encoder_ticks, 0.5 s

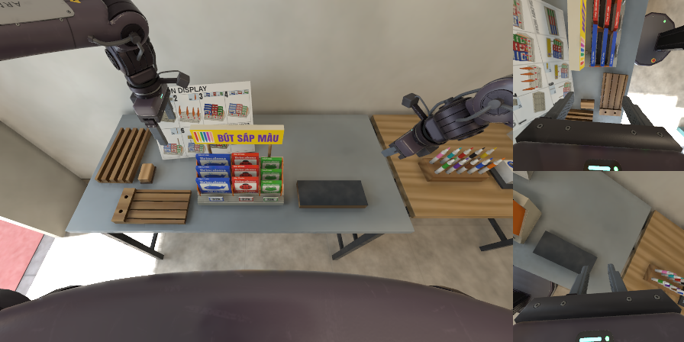R joints 74 80 -77 106 -68 -12 78, 512 -399 291, 38 0 -92, 52 -83 21, 34. L joints 118 37 -125 86 -75 23 45, 547 252 341, 0 1 -100, -100 0 0, 90. Torso joints 876. Base. Head 0 57. Camera 126 -1 773, 54 0 -84, 0 -100 0
2894,2963,1177,3256,1277,1906,2941,34,3390,2472,628,3031,1198,2306,2563,90,876,0,0,2048,2049,2699

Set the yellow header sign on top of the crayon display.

done
